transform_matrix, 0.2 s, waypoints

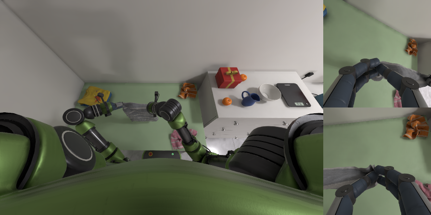R 393 35 1077, 50 0 -87, 0 -100 0, 0, tips 0 -7 146, 12 4 147, -12 5 147. L 395 254 1094, 56 -28 -78, 11 -91 40, 0, tips 0 6 145, 12 -4 146, -12 -4 147. Base. Head 0 64. Camera 93 1 1683, 43 0 -90, 0 -100 0
right matrix: 0.866 -0.004 0.501 0.393 -0.004 -1.000 -0.002 0.035 0.501 0.000 -0.866 1.077; gripper: 0.000; thumb: 0.000 -0.007 0.146; index: 0.012 0.004 0.147; middle: -0.012 0.005 0.147
left matrix: 0.820 0.106 0.562 0.395 0.307 -0.910 -0.278 0.254 0.482 0.400 -0.779 1.094; gripper: 0.000; thumb: 0.000 0.006 0.145; index: 0.012 -0.004 0.146; middle: -0.012 -0.004 0.147
base: 0.000 0.000 0.000
head: 0.002 1.121

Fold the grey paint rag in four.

right matrix: 0.873 -0.004 0.488 0.395 -0.003 -1.000 -0.003 0.034 0.488 0.001 -0.873 1.070; thumb: 0.000 0.010 0.137; index: 0.012 -0.009 0.140; middle: -0.012 -0.008 0.141
left matrix: 0.820 0.090 0.565 0.397 0.267 -0.933 -0.240 0.254 0.505 0.348 -0.790 1.087; thumb: 0.000 -0.009 0.137; index: 0.012 0.007 0.141; middle: -0.012 0.007 0.141
